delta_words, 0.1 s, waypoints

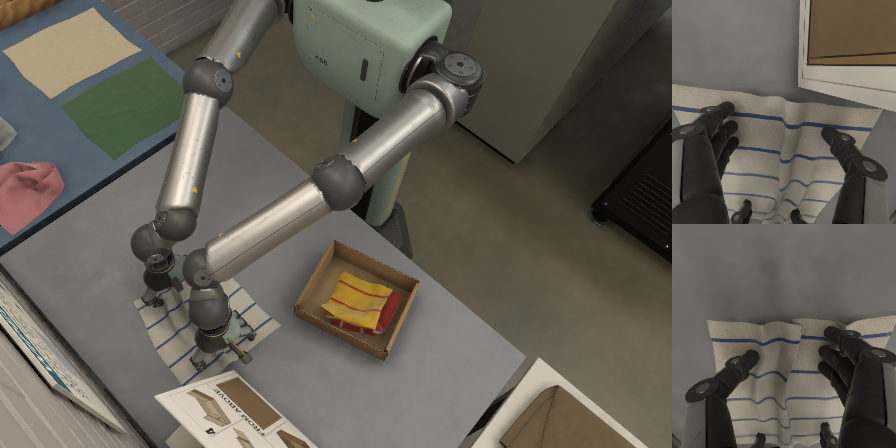R -274 1184 497, 0 100 0, 72 -1 70, 69, tips 0 -38 144, 23 53 147, 0 48 147, -23 48 147. L -152 1184 367, 0 100 0, -72 0 -70, 98, tips 0 54 146, 23 -63 147, 0 -62 147, -23 -62 147. Base. Camera 1202, 7 86 50, 100 -8 0

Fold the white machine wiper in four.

R down 4 cw 1 close 6t500503500i500492500m500494500r500495500 L left 1 down 4 tipaway 1 close 22t500486500i500508501m500507501r500508501 B500500500
